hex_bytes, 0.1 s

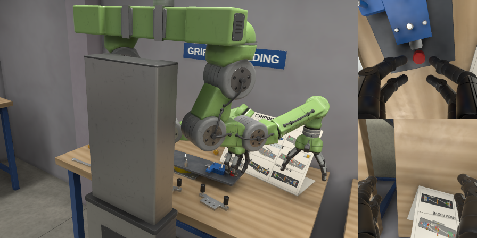R 503 524 992, 0 100 0, -89 0 46, 126, tips 18 -74 147, 18 74 147, -18 74 147, -18 -74 147. L 273 600 1116, -1 100 0, 74 0 67, 34, tips 18 26 147, 18 -24 147, -18 -24 146, -18 24 147. Base. Camera 1534, 1 32 95, 100 -4 0

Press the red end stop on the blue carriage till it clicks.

8008008008008008000008008008008008008008008008008008008007FB808841800800800BCA800800800800800800800800800800800800800800800
